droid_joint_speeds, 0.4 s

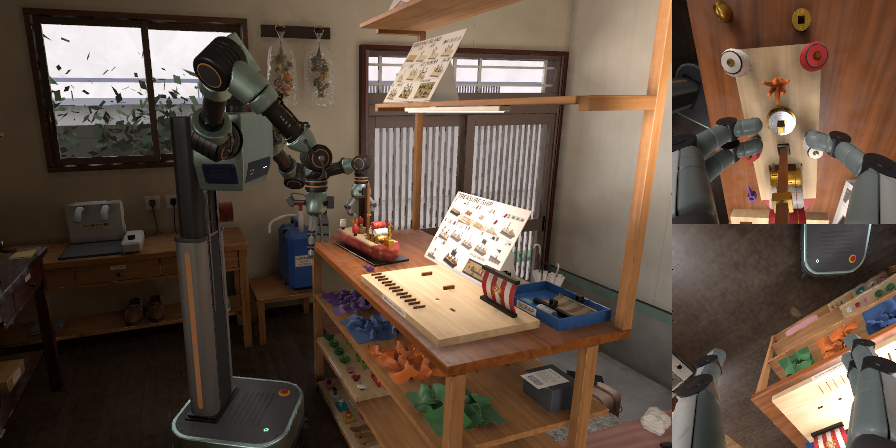R joints -28 137 122 116 -42 -58, 411 -361 242, 0 0 -100, 0 100 0, 126, tips 0 -75 146, 12 74 147, -12 74 147. L joints 5 50 106 53 -106 -138, 425 438 140, -1 0 -100, 87 49 -1, 41, tips 0 30 129, 12 -29 131, -12 -28 131. Torso joints 761. Base. Camera 680 -1544 593, -18 96 -24, 98 18 -1

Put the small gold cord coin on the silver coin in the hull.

[0.00, 0.00, -0.01, 0.00, 0.00, -0.01, 0.00, 0.000, 0.000, 0.000, 0.000, 0.000, 0.000, 0.000, 0.000, 0.000, -0.36, 0.69, -0.33, 0.61, 0.56, -0.24, 0.67, 0.000, 0.000, 0.000, 0.000, 0.000, 0.000, 0.000, 0.000, 0.000, 0.000, 0.000, 0.000, 0.000]
